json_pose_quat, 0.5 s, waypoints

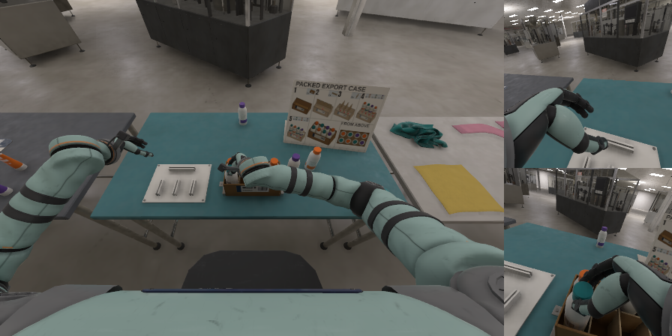R 432 80 154, 9 54 -84, 99 -17 0, 25, tips 13 20 104, 21 56 106, 6 58 105. L 447 350 242, 39 -43 -82, -74 -67 0, 44, tips 13 -11 105, 20 -67 105, 5 -68 105. Base. Head 0 53. Camera 71 2 650, 59 0 -81, 0 -100 0
{"right": {"position": [0.432, 0.080, 0.154], "rotation": [0.186, -0.734, -0.616, -0.218], "gripper": 0.025, "thumb": [0.013, 0.020, 0.104], "index": [0.021, 0.056, 0.106], "middle": [0.006, 0.058, 0.105]}, "left": {"position": [0.447, 0.350, 0.242], "rotation": [0.124, 0.870, -0.388, 0.277], "gripper": 0.044, "thumb": [0.013, -0.011, 0.105], "index": [0.020, -0.067, 0.105], "middle": [0.005, -0.068, 0.105]}, "base": [0.000, 0.000, 0.000], "head": [0.001, 0.926]}

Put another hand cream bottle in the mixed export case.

{"right": {"position": [0.432, 0.080, 0.128], "gripper": 0.027, "thumb": [0.013, 0.018, 0.105], "index": [0.021, 0.058, 0.106], "middle": [0.006, 0.060, 0.105]}, "left": {"rotation": [0.124, 0.870, -0.391, 0.274]}, "head": [-0.004, 0.923]}
